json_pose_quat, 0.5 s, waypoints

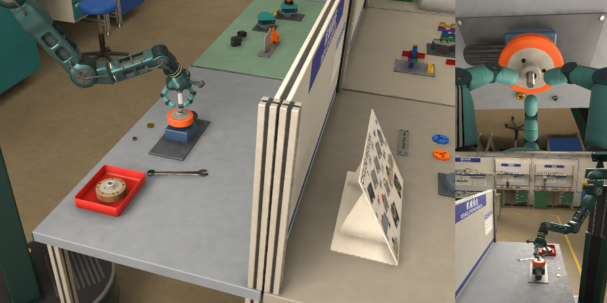R 573 -114 131, 1 0 -100, -98 -21 -1, 36, tips 0 -26 136, 23 13 136, -23 13 136. Base. Camera -70 -1682 1059, 40 73 -55, 88 -47 2
{"arm": {"position": [0.573, -0.114, 0.131], "rotation": [0.002, -0.779, 0.627, -0.002], "gripper": 0.036, "thumb": [0.000, -0.026, 0.136], "index": [0.023, 0.013, 0.136], "middle": [-0.023, 0.013, 0.136]}, "base": [0.000, 0.000, 0.000]}

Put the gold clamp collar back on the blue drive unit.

{"arm": {"position": [0.566, -0.100, 0.170], "rotation": [0.056, -0.781, 0.612, -0.116], "gripper": 0.038, "thumb": [0.000, -0.027, 0.137], "index": [0.023, 0.014, 0.136], "middle": [-0.023, 0.014, 0.136]}}
